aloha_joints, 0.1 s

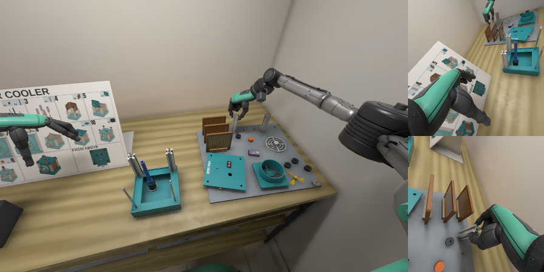R joints 75 43 -74 52 106 -58 -53, 632 -301 106, 0 -1 -100, 64 77 0, 6, tips 15 32 124, 16 62 125, 6 43 73, -10 40 65, -21 39 58. L joints 49 63 -35 87 99 -77 -35, 501 322 192, -13 -11 -98, -64 77 0, 96, tips 15 12 123, 21 -106 124, 4 -106 125, -13 -107 122, -28 -104 102. Torso joints 310. Base. Head -14 41. Camera 109 -20 549, 69 -18 -70, -23 -97 1
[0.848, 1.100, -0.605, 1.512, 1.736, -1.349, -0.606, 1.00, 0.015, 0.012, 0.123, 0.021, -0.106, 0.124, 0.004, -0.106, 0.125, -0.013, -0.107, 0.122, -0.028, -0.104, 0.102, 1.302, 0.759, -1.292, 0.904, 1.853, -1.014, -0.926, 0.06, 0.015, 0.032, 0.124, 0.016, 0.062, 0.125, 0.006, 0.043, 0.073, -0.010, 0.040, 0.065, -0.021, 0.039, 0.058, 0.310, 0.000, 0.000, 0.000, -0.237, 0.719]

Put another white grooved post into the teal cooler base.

[0.847, 1.101, -0.604, 1.513, 1.737, -1.349, -0.606, 1.00, 0.015, 0.012, 0.123, 0.021, -0.106, 0.124, 0.004, -0.106, 0.125, -0.013, -0.107, 0.122, -0.028, -0.104, 0.102, 1.310, 0.764, -1.291, 0.913, 1.850, -1.022, -0.916, 0.00, 0.016, 0.038, 0.123, 0.016, 0.056, 0.124, 0.006, 0.043, 0.070, -0.010, 0.040, 0.062, -0.021, 0.039, 0.057, 0.310, 0.000, 0.000, 0.000, -0.235, 0.719]
